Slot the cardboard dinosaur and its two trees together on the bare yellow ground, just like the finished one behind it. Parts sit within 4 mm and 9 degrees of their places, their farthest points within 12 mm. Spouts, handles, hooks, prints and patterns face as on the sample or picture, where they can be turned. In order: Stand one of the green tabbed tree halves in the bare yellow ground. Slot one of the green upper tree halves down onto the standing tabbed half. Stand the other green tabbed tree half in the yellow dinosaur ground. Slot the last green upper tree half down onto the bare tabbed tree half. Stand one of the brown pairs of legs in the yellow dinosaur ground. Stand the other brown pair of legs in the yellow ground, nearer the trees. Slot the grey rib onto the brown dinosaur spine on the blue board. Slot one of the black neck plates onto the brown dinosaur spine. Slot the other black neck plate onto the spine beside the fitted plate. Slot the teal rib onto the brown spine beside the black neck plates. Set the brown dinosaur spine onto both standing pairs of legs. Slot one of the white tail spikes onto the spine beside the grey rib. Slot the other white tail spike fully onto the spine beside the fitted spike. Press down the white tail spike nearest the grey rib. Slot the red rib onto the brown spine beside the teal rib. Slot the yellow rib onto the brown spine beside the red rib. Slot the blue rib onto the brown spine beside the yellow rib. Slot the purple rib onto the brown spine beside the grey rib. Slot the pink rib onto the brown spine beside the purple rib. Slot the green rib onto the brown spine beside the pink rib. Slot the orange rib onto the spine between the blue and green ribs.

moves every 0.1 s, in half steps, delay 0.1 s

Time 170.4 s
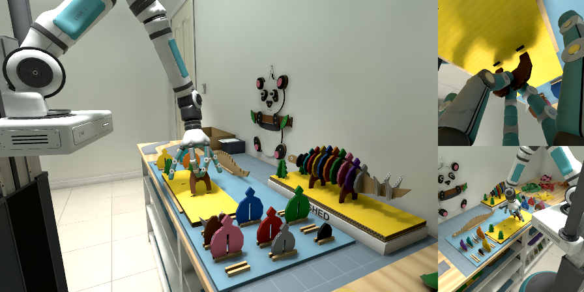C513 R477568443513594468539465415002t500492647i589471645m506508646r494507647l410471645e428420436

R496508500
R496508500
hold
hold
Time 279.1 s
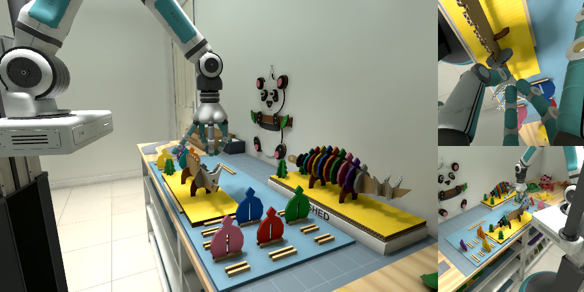C513 R488545433501600500564500423014t500485646i610464632m509512647r491512646l392465633e419409414

R496510512
R496506502
hold
hold
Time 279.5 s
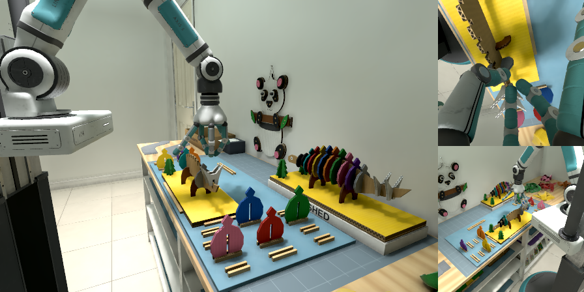C513 R488547436500600500566500425014t500485646i610464632m509512647r491512646l392465633e421410416

hold
Rt500496502m502503502r498503502
Rt500478506m513517506r487517506
Rt500455507m528538506r474535507
Rt500443502m537551500r465549501l498499498
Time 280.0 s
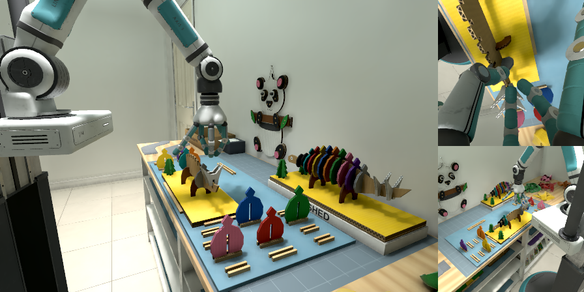C513 R488547436500600500566500425025t500479649i610464632m512516649r488516649l392465633e421410416

Rt500451496m530541496r467545494
Rt500466492m520528492r478530492
Rt500482494l495498495
Rm505507497l494498494
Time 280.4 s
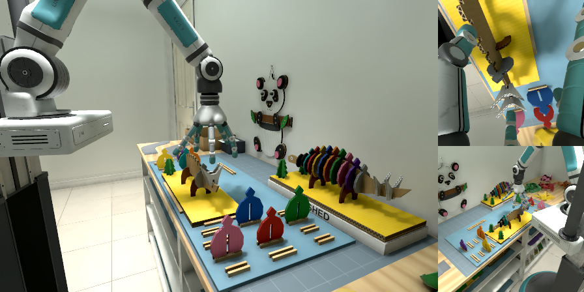C513 R488547436500600500566500425149t500417649i610464632m548566650r451567649l392465634e421410416

Rl496499496
Rl496499496
Rt500501500
R498502496502500500500
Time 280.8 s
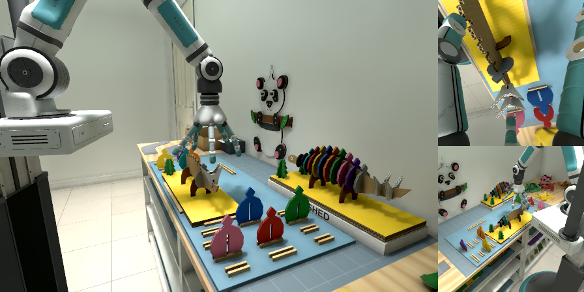C513 R488547436500600500566500425158t500409646i610464632m553573646r447572646l391465633e421410416

R500506496
R500512494504498502500
R500518492506496502500
R500520492506498502500
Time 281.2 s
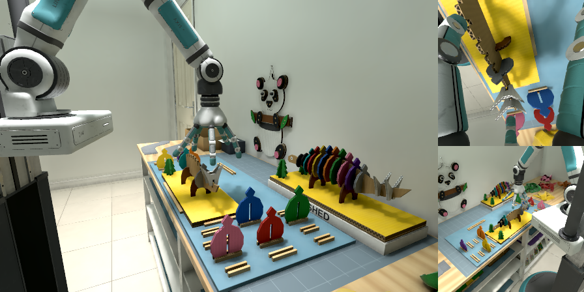C513 R488549436499600502567502426158t500410646i610464632m553573647r447573646l391465633e422411416

R500514494
R500510496504500502500
R498512498506498502500
R498512496508500502500
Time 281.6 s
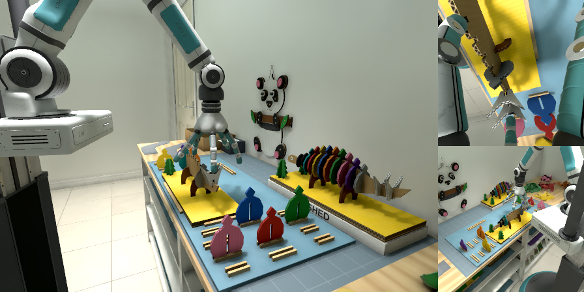C513 R488552435498600505568505426158t500410646i610464632m553573647r447573646l391465633e425412416

R500506496508500504500
R498506498504500502500r501499501
R498510500496500498500
R496510500492500496500r502498502
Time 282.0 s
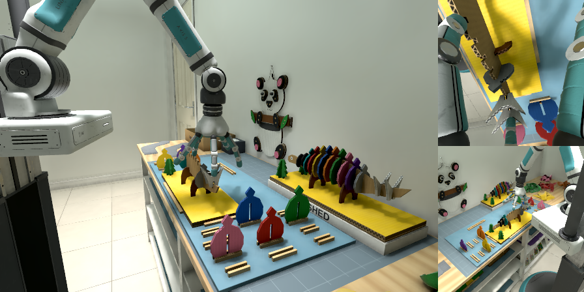C513 R488554435496599509568510427158t500410646i610464632m553573647r446575645l391465633e427413415

R496510500492502496500r503497502
R498510500494502496500t500504502r503496502
R498510500498502496500t500506503r503495502
R498512498502502498500t500507504r503495502
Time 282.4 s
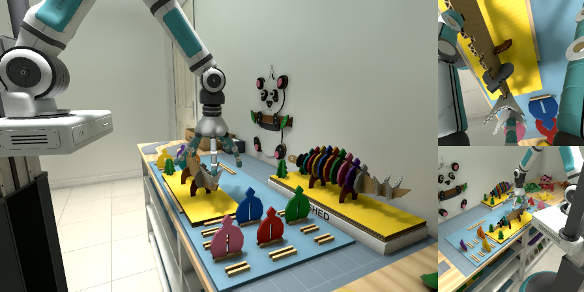C513 R488555435497600505567506426158t500405644i610464632m553573647r446575646l391465633e428414416

R498514496502500500500t500508504
R498514496502500500500t500509504r502496502
R498512496504500498500t500511504r502496502
R498512496504500498500t500512504
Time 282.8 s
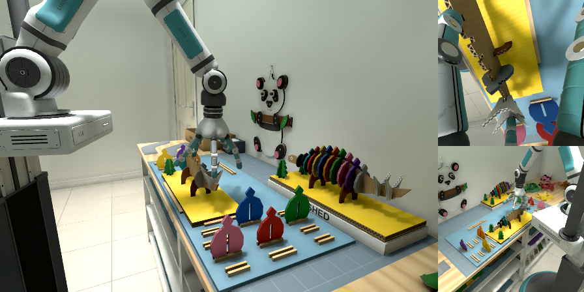C513 R488556435495600509567510426158t500405645i610464632m553573647r447573646l391465633e429414416

R498514496502500500500t500512504
R498514496502500500500t500512504
R498516496504500498500t500513505
R498514496502500498500t500513505
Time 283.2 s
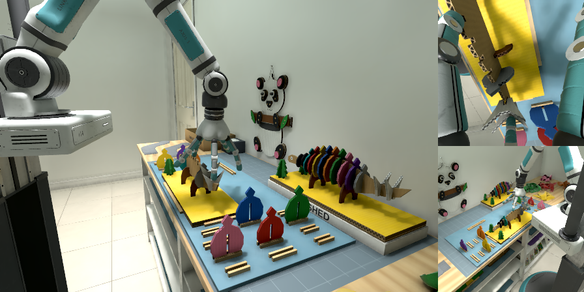C513 R488557435493599513567514427158t500407645i610464632m553573647r447573646l391465633e430415415

Rt500514505
R498510496498500496500t500515505
hold
Rt500516505
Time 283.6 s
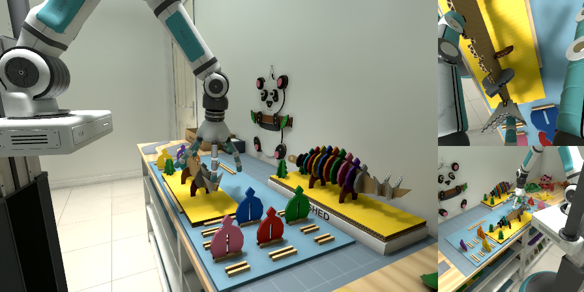C513 R488557435492598515566517427158t500407645i610464632m553573647r447572647l391465633e431416414

Rt500516505
Rt500516505r502497501
R500510498494500494500t500516505
R500512496t500517505
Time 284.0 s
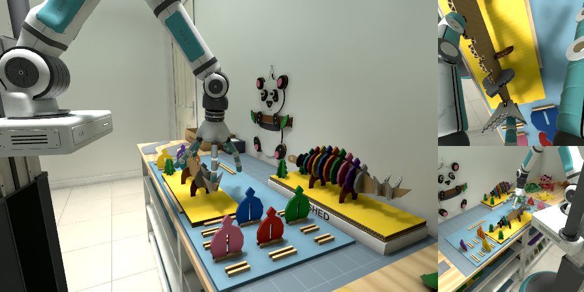C513 R488557435492598516566517427158t500408646i610464632m553573647r448572647l391465633e431416414

R498516496
R498518496496500496500t500518505i504499496
R498520496498500496500
R498522496t500518505
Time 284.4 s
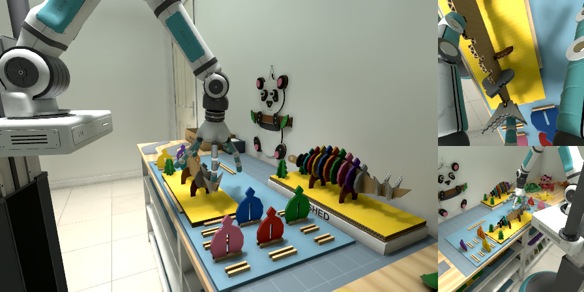C513 R489557435492598516566518427158t500408646i610464632m553573647r448572647l391465633e432416414

Rt500519506
hold
Rt500520506r501497501
hold
R498518496t500521506
R498512494
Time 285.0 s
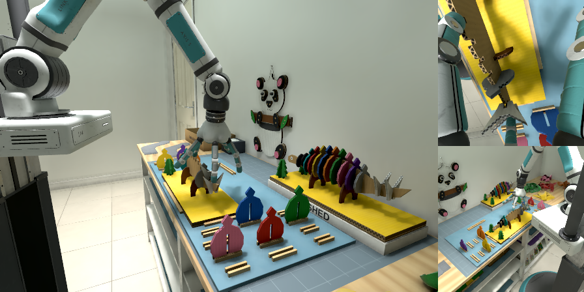C513 R489557435491598517566519427158t500408646i610464632m553573647r447573646l391465633e432416414

R498502494t500522506
R498488496t500521506
R498476498494500492500
R496468500492500492500t500512503r500501500
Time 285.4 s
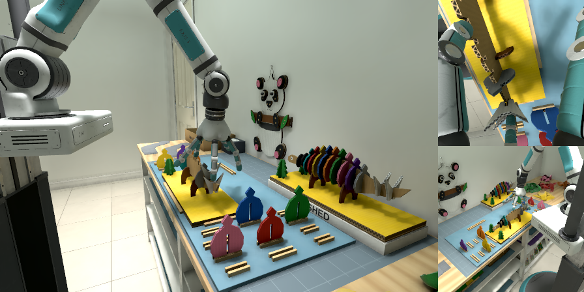C513 R489555435492598516566518427155t500421650i610464631m553573647r448570647l391465633e431415413

R492470508490500494500t500500501r499502499
R487480520488500494500t500486496
R485494529488500494500t500483495
R485504531490500494500r500501500
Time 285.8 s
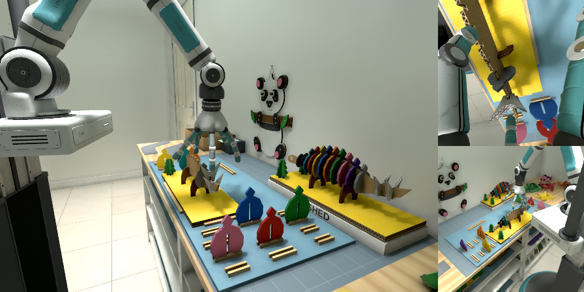C513 R487550438496600509567509426157t500420650i610464631m553573647r447572647l391465633e425412415

R489506522494500496500t500493498r500501500
R492508510
R496510500
R498510498502500500500
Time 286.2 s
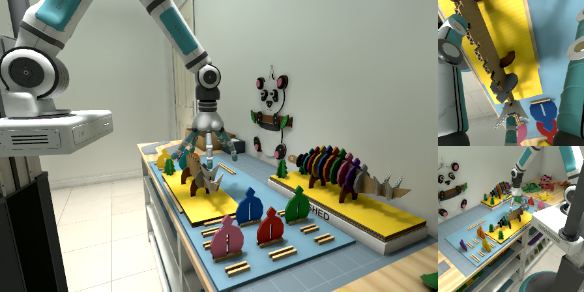C513 R485552442498600505567505426158t500410647i611464631m553573647r447573646l391465633e424412419

R498508498506500502500
R500506496508500502500
R500504494506500502500
R500502494
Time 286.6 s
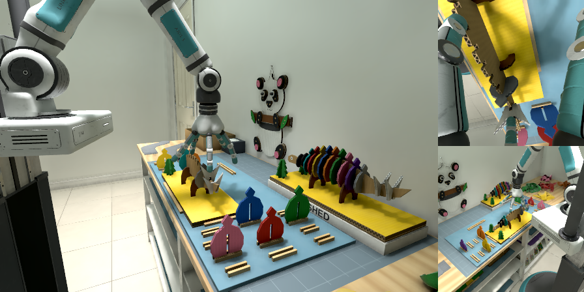C513 R485554442497600508567508426158t500410647i611464631m553573647r447574646l391465633e425412418

R500502494500500500500r501499501
R500504496496500498500
R498506500494500496500r501499501
R496506500494500496500t500501500r501498501
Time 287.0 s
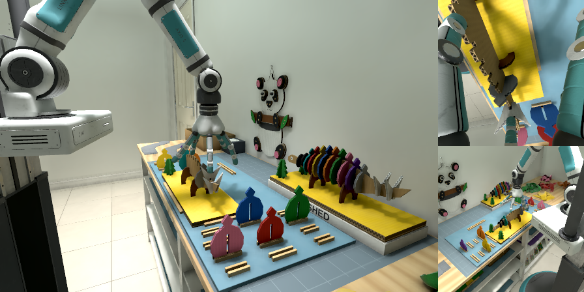C513 R486554442497600506567506426158t500409646i611464631m553573647r447573646l391465633e426413418

R496508498498500498500
R498510498502500500500t500503501
R498510496504500500500
R496512496504500500500t500504501
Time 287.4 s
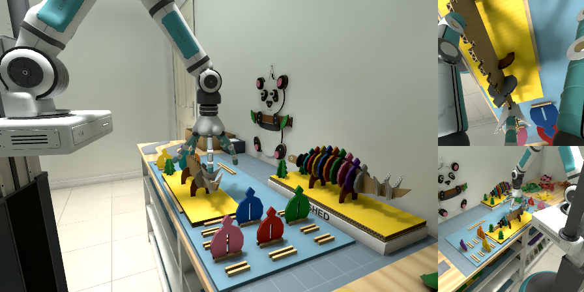C513 R486555442497600507567507426158t500408646i611464631m553573647r447573647l391465633e426413419

R496512496504500502500
R496512496506502502500t500505502r502498501
R498514496506502502500r503497501
R498516496508500502500r503496502
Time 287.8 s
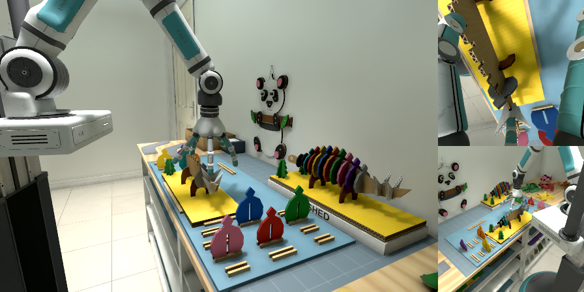C513 R486556441495599510566511426158t500408646i611464631m553573647r446575646l391465633e427414418

Rt500505502
Rr503497502
Rt500507503
R498506498
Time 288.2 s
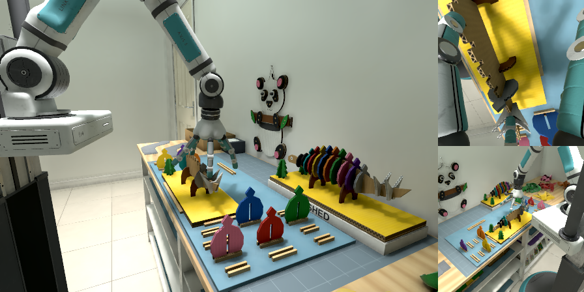C513 R486557441494599513566514426158t500408646i611464631m553573647r447572647l391465633e429415417

Rt500508503r503499501
hold
Rt500508503
Rt500508503r502499501
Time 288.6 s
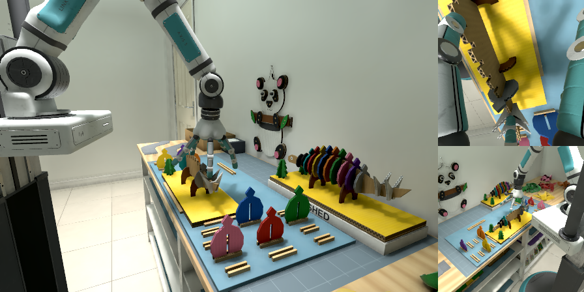C513 R486557442493599514566515426158t500408646i611464631m553573647r447572647l391465633e429415417

R498508496500500498500r502500501
R498510496502500498500t500509503
R498512496502498498500
R500514496r502499500
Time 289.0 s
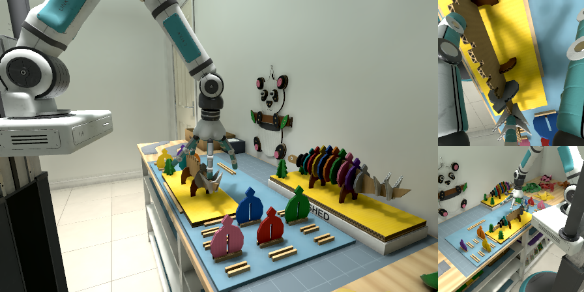C513 R485557442493599515566516426158t500409646i611464631m553573647r447573647l391465633e429415417

R500514496500498498500t500510503
R498514496t500510504
R498514496500500498500t500511504
hold
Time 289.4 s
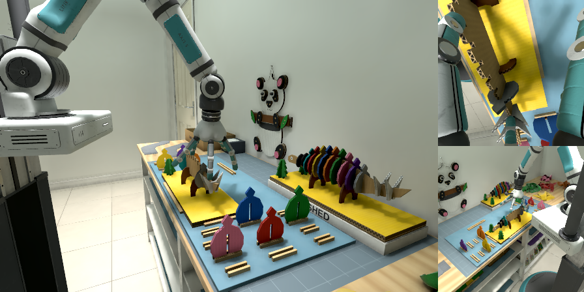C513 R486558441492598516566517427158t500408646i611464631m553573647r447573646l391465633e430415417

Rt500512504r503499501
R496514496500498496500
R496512496
R498510496t500513505r503499502
R498506496
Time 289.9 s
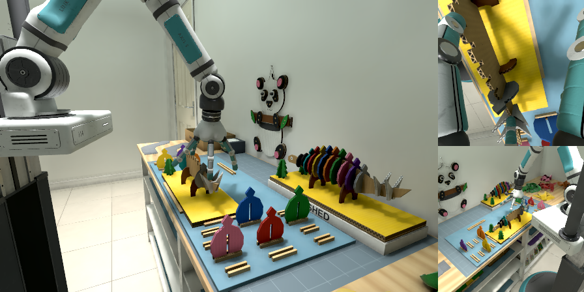C513 R486558441492598516565518426158t500408646i611464631m553573647r447573646l391465633e430415417

R498500496t500513505
R498494496t500513504
R498486496t500511503i502499498r502498501
R500480494t500501500m498497500r502496500
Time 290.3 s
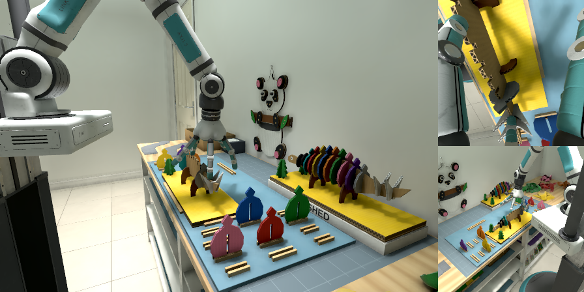C513 R485557442492598517566518427158t500411648i611464631m553573647r449573647l391465633e429415416

R502480492t500496498m496494500r502494499
R504484488m494492500r504493499
R507488484498502498500t500496499m494491500r505493499
R511492480m494491500r505492500
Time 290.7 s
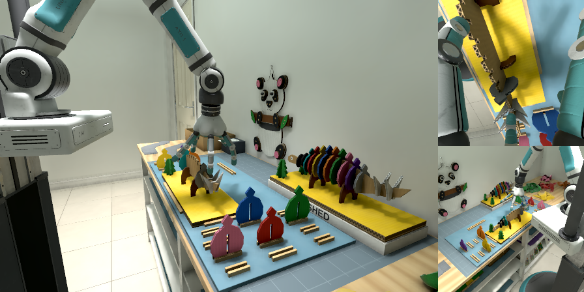C513 R486553440493598516566517427152t500412647i611464630m549567647r452566647l391465632e427413415

R513496476t500499500m494491500r506492500
R515500469498502500500m493491500r506491500
R517500465498504500500m493491500r506491500
R519500463498504498500m493491500r506491500
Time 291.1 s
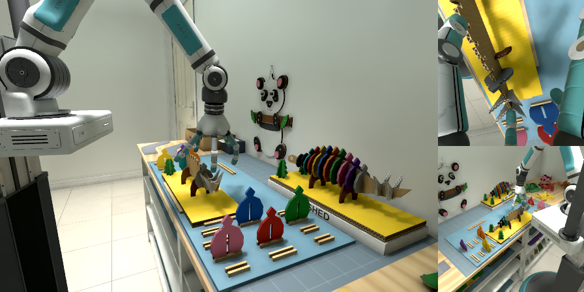C513 R489552435494599515565515425137t500410647i612464630m541556647r459556647l391465632e428413413

R523502459498506498500m493491500r507491500
R527502455496506498500m493491500r507491500
R526502451496506498500m493491500r507491500
R526500451496508498500m493490500r507491500
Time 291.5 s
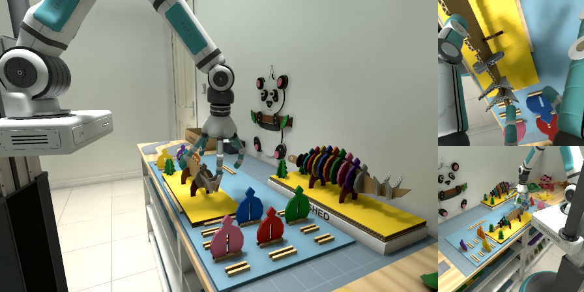C513 R495553426495599513562513423119t500410647i612464630m533545647r467546647l391465632e430415410

R526502451496508498500m493490500r507491500
R528502451496508498500m493490500r507490500
R528500451496508498500m493490500r507490500
R528500451494508498500m493490500r507490500
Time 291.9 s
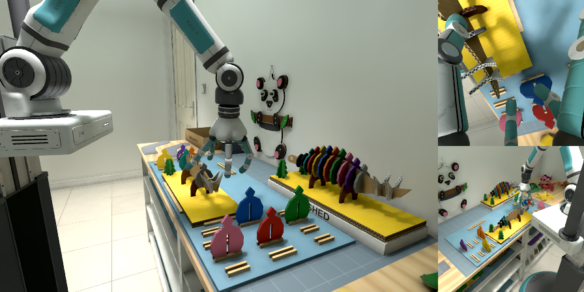C513 R501554416497599511557511419101t500410647i612464630m525534647r475535647l391465632e433417407

R526502451494508498500m493490500r507490500
R526502451496508498500m493490500r507490500
R528502451496508498500m493490500r507490500
R528500451496508498500m493490499r507490499
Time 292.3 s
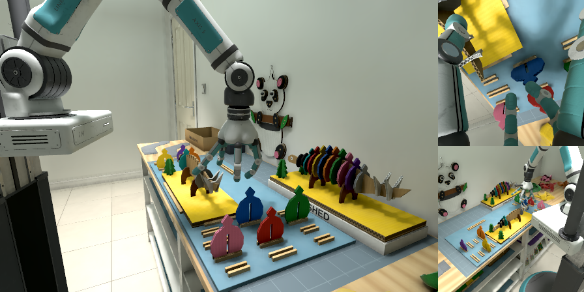C513 R508554405498600508552507415082t500410647i612464630m517523647r483524647l391465632e437419403

R528502451494508500500m496495499r504494499
R527502453494508500500m496495499r504495499
R527502453496508498500t500512501i501500499m498498499r502498499l497499497
R527500453496508498500t500521502i499501501m495492495r505493495l499499499
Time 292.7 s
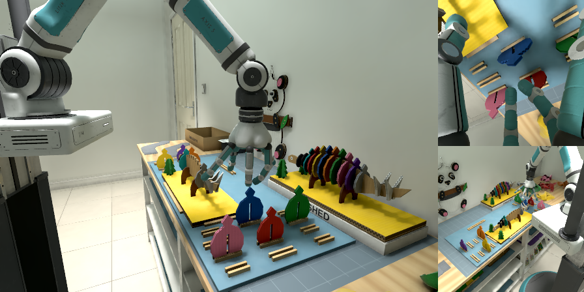C513 R514555395499600504547504412068t500410647i612464630m511514647r489515647l391465632e441423399

R525500455496506498500t500508499i501500499m499499500r501498500l497499497
R523502459498504498500t500503498i502499498
R521502463498504500500t500502498
R517504467498504500500t500508500
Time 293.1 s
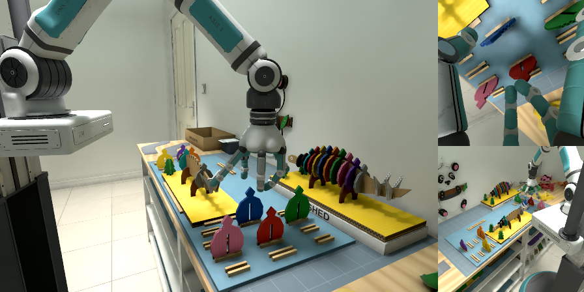C513 R520555385500600502543502410054t500424647i610464632m508511646r491512646l391464632e444426395

R515504473t500510500
R511508478498502498500t500511500
R509510482t500511500
R506512488t500511500
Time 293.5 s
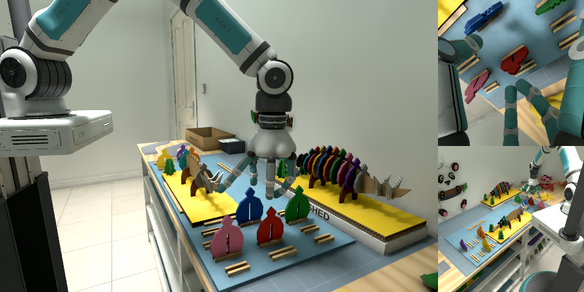C513 R524557379500600501541501409047t500434647i612464630m509512646r491512646l391465632e446429393

R502512494t500511500
R500508498t500511500
R498506500t500511500
Rt500511500
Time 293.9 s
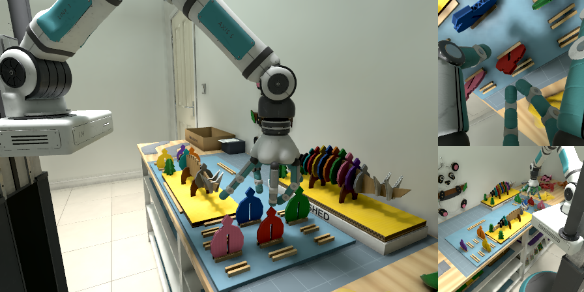C513 R525560377500600501541500409038t500448647i612464630m509512646r491512646l391465632e448432392

Rt500511500
Rt500511500
Rt500511500
Rt500512500
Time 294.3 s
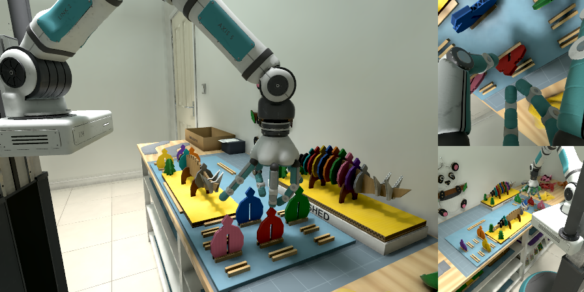C513 R525560377500600500541500409029t500462647i612464630m509512646r491512646l391465632e448432392

Rt500512500
Rt500511500
Rt500511499
R496500502t500506499
